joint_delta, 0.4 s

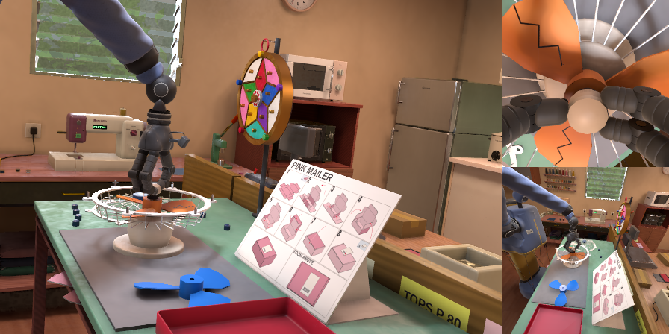R joints 145 19 -137 113 -48 37 -60, 687 -94 1014, 0 -1 -100, -55 -84 1, 25, tips 0 -25 158, 15 22 159, -15 23 159. Torso joints 531. Base. Camera 639 -1498 1333, 20 97 -16, 98 -19 10

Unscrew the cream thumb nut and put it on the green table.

R531470450507568511061485t500508497i500493497m500493497 B500500500
